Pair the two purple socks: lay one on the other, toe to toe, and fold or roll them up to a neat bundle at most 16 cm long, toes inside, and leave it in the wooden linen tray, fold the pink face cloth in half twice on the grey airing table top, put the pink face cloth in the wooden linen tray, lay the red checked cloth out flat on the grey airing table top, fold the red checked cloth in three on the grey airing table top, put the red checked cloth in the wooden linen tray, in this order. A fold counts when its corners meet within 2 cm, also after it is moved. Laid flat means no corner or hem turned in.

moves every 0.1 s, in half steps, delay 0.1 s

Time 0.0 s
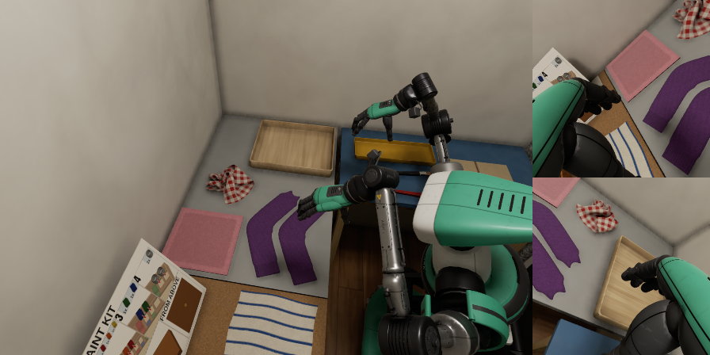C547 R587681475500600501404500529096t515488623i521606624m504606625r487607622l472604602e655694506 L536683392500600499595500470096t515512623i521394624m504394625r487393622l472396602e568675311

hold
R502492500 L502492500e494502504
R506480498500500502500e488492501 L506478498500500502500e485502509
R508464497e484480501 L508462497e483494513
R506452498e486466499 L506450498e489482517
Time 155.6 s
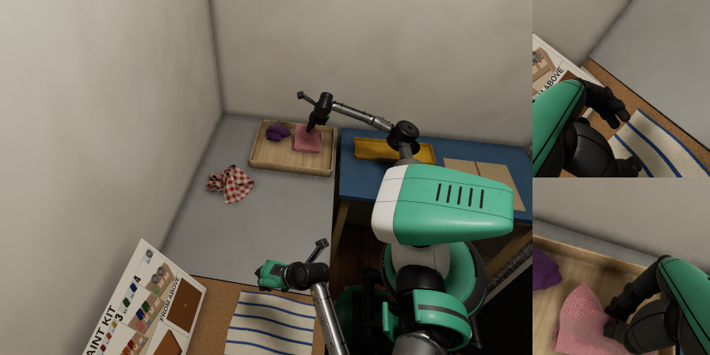C547 R545734551470595497537515592003t516531626i524549625m507550627r490543556l478542551e629710507 L503727364500600500585500448040t514481625i523426625m506426625r490460566l479461560e549694270

hold
hold
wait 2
R500500500502500500500
hold
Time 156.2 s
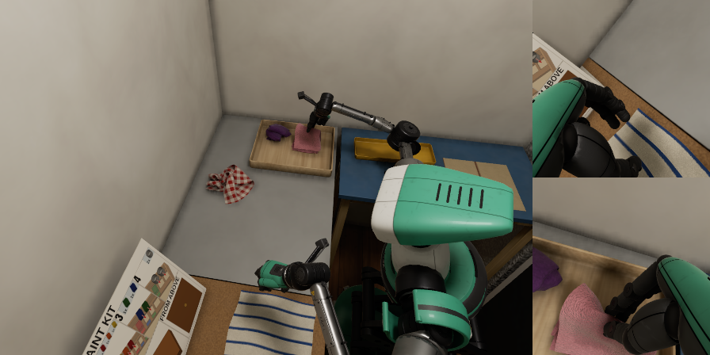C547 R545734551469595497536515592003t516531626i524549625m507550627r490543556l478542551e630710507 L503727364500600500585500448040t514481625i523426625m506426625r490460566l479461560e549694270

hold
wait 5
R500498498506500502500
R502498498510500505500
R502500498514502505500
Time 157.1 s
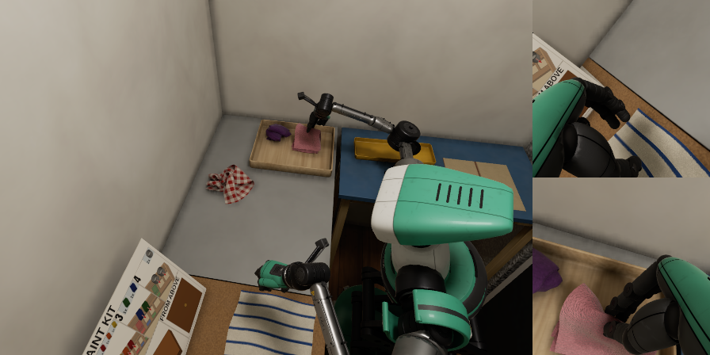C547 R545734551469595499536513592003t516531626i524549625m507550627r490543556l478542551e630710507 L503727364500600500585500448040t514481625i523426625m506426625r490460566l479461560e549694270

R502500496517502507500e514512499
R502498496517502507500
R502498496515500507500
R502498498515500507500
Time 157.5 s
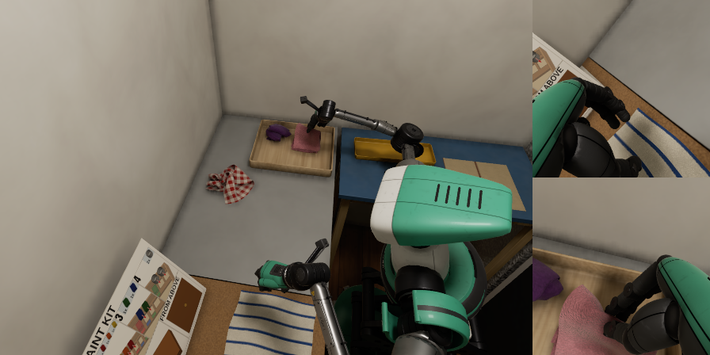C547 R545734551465593510537504593003t517532625i524549625m507550627r490543556l478542551e634712506 L503727364500600500585500448040t514481625i523426625m506426625r490460566l479461560e549694271

R504502498517500507500
R504506502517502507500
R502512506512502505500
R503518514506502504500
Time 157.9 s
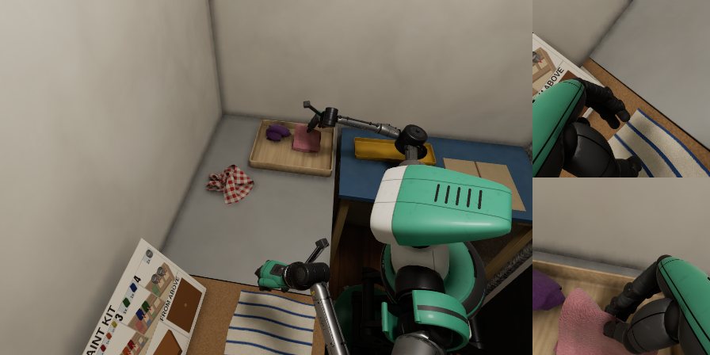C547 R545735551460589521538495592002t517532625i524549625m507550627r490543556l478542551e638713505 L503727364500600500585500448040t514481625i523426625m506426625r490460566l479461560e549694271

R505520518
R503512514502502500500
R502504504
hold
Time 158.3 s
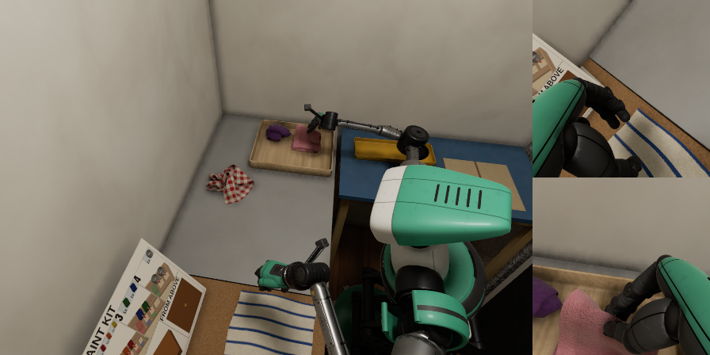C547 R546738555459588524539493592002t517532625i524550626m507550627r490543556l478542551e639713505 L503727364500600500585500448040t514481625i523426625m506426625r490460566l479461560e549694271

hold
R500498500
R500504506496500498500
R501512514490500497500
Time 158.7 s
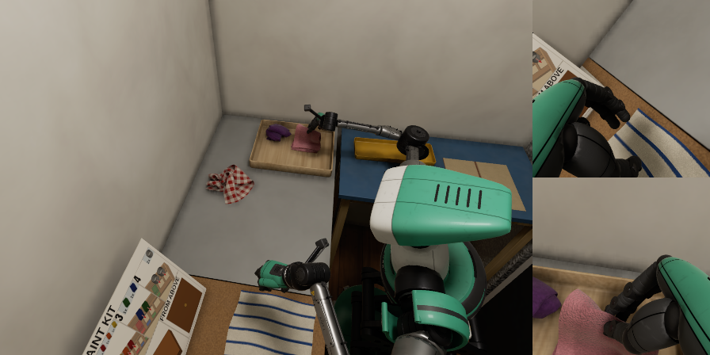C547 R546739555460588525539493592002t517532625i524550626m507550627r490543556l478542551e639713505 L503727364500600500585500448040t514481625i523426625m506426625r490460566l479461560e549694271

R502518522486498495500
R502524528483498493500
R504526528481500491500
R502524526479498491500
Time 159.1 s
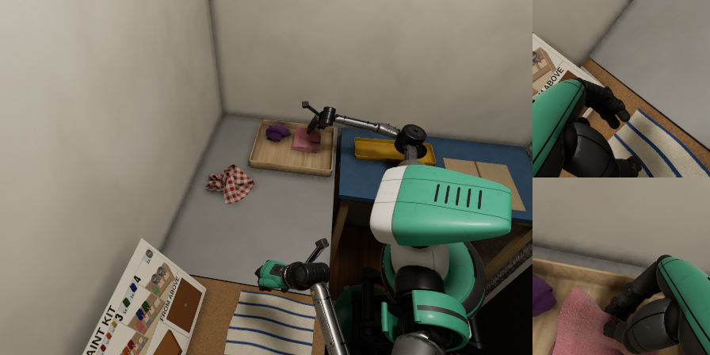C547 R546743559463592514538501592002t517532625i524549625m507550627r490543556l478542551e637713505 L503727364500600500585500448040t514481625i523426625m506426625r490460566l479461560e549694271

R502522524479496491500
R501520520481496491500
R501518516481496491500
R501518514481494491500
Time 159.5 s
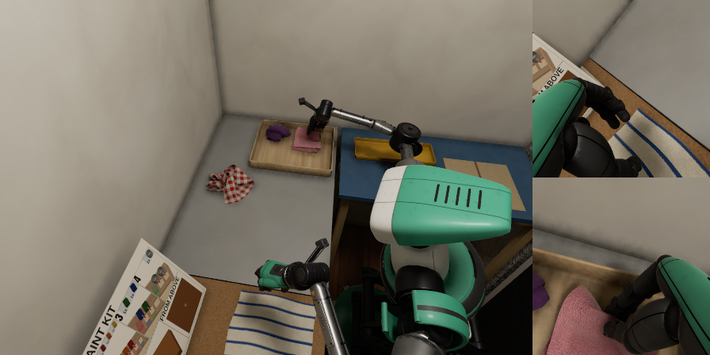C547 R547748564469595499536513592002t516532626i524549625m507550627r490543556l478542551e632712507 L503727364500600500585500448040t514481625i523426625m506426625r490460566l479461560e549694271

R501518516481494491500
R501518516481494491500
R499516512483494491500
R501514510487494493500
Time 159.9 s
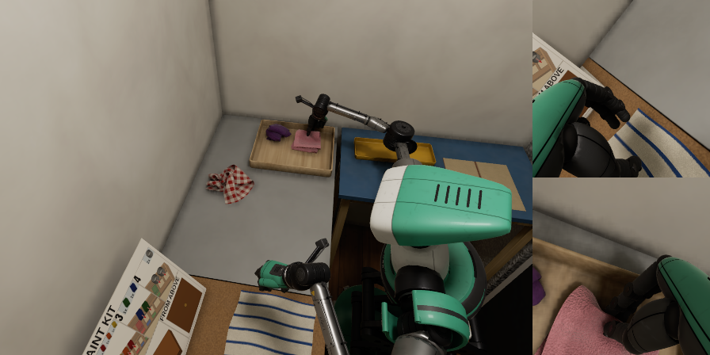C547 R547752566476596483533524591002t516532626i524549625m507550627r490543556l478542551e625710508 L503727364500600500585500448040t514481625i523426625m506426625r490460566l479461560e549694271

R501510508492496495500
hold
hold
hold
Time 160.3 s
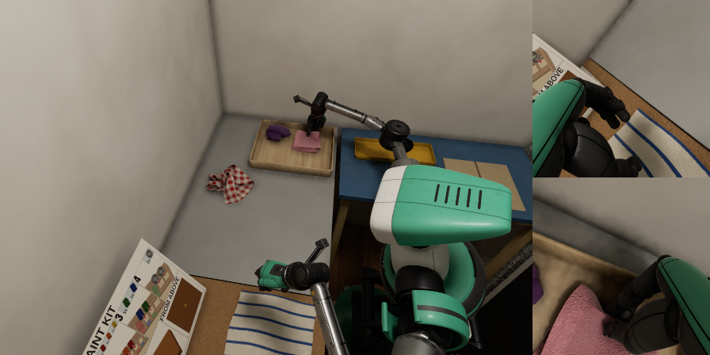C547 R547754567480595478532528591002t516532626i524549625m507549627r490543556l478542551e621710509 L503727364500600500585500448040t514481625i523426625m506426625r490460566l479461560e549694271

R500498498t502536484i495486493m498485490r500500501l500500501
R500498496t500517493i500504500m499501496r500499504
R500498494t499495498i501519501m500518499r500498508l501499504
R498496494t498486499i498524501m500522500r500499505l501498505
R498496496t498482500i499520499m500521499
